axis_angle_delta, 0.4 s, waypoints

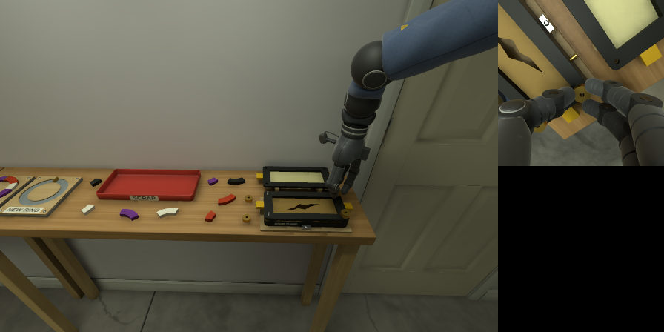R 691 -243 950, -2 1 -100, 75 -67 -2, 10, tips 0 -19 176, 15 14 178, -15 13 177. Base. Head 2 35. Camera 143 -2 1413, 82 3 -58, 3 -100 0

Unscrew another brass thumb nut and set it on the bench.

position: 0.0 0.0 0.0; rotation: -0.07 -0.08 -0.99 5.8; gripper: 1.6; thumb: 0.0 -0.4 0.0; index: 0.0 0.4 0.0; middle: 0.0 0.4 0.0
base: 0.0 0.0 0.0
head: -0.1 0.1
